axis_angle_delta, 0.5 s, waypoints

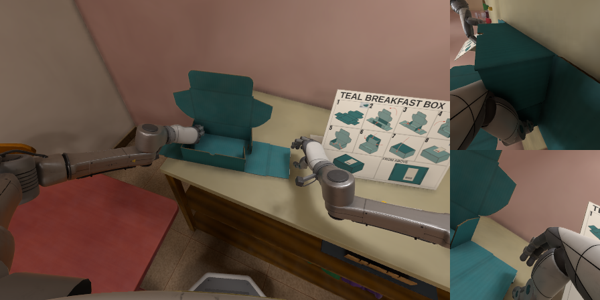R 592 -226 56, 47 18 -86, 88 -3 47, 45, tips 14 20 134, 25 82 135, 7 82 136, -12 83 131. L 704 177 29, 83 0 -55, 6 99 8, 0, tips 18 -45 132, 23 -58 135, 5 -58 134, -12 -57 130. Base. Head 4 52. Camera 126 3 663, 61 4 -79, 7 -100 0

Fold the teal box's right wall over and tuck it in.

right position: 0.1 -0.3 -1.5; rotation: 0.53 0.16 0.84 0.4; gripper: 4.4; thumb: 0.0 0.1 0.0; middle: 0.0 0.0 0.0; ring: 0.0 0.1 0.0
left position: 0.1 0.1 -0.8; rotation: -0.30 -0.93 -0.19 1.9; thumb: 0.3 -2.9 -1.4; index: -0.1 1.9 -0.9; middle: 0.0 0.6 -0.3; ring: 0.0 0.2 -0.1
base: 0.0 0.0 0.0
head: 0.3 0.0
